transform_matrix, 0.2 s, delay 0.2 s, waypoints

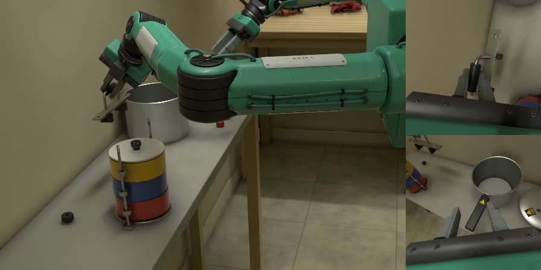R 526 -355 253, 69 33 -64, 42 -91 -1, 49. L 764 -57 248, 59 -29 -75, -75 14 -64, 17. Base. Camera 328 1273 704, 15 -91 -39, -99 -13 -7
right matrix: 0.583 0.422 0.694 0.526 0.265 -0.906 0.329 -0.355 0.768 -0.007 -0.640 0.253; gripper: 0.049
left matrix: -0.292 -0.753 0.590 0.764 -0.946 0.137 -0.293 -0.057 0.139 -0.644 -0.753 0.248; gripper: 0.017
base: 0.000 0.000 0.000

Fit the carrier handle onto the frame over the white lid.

right matrix: 0.583 0.422 0.695 0.526 0.265 -0.907 0.328 -0.356 0.768 -0.007 -0.640 0.253
left matrix: -0.326 -0.750 0.575 0.732 -0.935 0.165 -0.315 0.030 0.141 -0.640 -0.755 0.278; gripper: 0.001
